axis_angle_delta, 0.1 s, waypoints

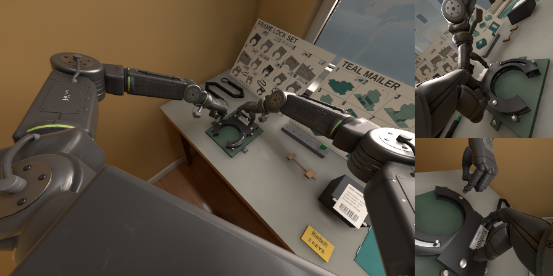R 592 53 828, -5 6 -100, 41 91 3, 51, tips 13 6 105, 20 70 105, 5 70 105, -8 35 47, -18 35 43. L 533 151 849, 7 -11 -99, -54 83 -12, 0, tips 17 -37 67, 15 -40 104, 5 -37 63, -8 -34 56, -19 -32 50. Base. Camera 118 29 1367, 49 22 -84, 40 -91 0

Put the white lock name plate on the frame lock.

right position: 0.0 0.0 -0.1; rotation: -0.60 -0.42 -0.68 0.4; gripper: 3.7; thumb: 0.1 0.0 0.0; index: 0.0 -0.1 0.0; middle: 0.0 -0.1 0.0; ring: 0.0 -0.1 0.1; little: 0.0 -0.1 0.1
left position: 0.0 -0.1 0.0; rotation: 0.53 -0.85 0.01 0.2; thumb: 0.1 0.0 0.0; index: 0.0 0.0 0.0; middle: 0.0 0.0 0.0; ring: 0.0 0.1 0.1; little: -0.1 0.0 0.1
base: 0.0 0.0 0.0
